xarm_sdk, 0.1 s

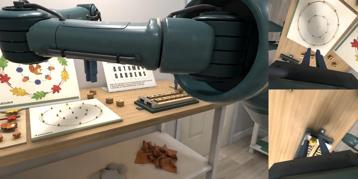R 419 -95 53, 0 0 -100, -77 -64 0, 34. L 464 302 119, -1 -2 -100, 95 30 -1, 18. Base. Camera -133 480 234, 83 -49 -25, -51 -86 2
right.set_servo_cartesian([419.5, -94.6, 52.6, 180.0, 0.0, -50.2])
right.set_gripper_position(263)
left.set_servo_cartesian([463.5, 302.4, 119.0, -179.3, 1.1, 107.7])
left.set_gripper_position(137)
base.move(0.0, 0.0, 0.0)

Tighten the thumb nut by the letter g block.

right.set_servo_cartesian([419.5, -94.5, 52.5, 180.0, 0.0, -50.5])
right.set_gripper_position(10)
base.move(0.1, 0.1, 0.0)
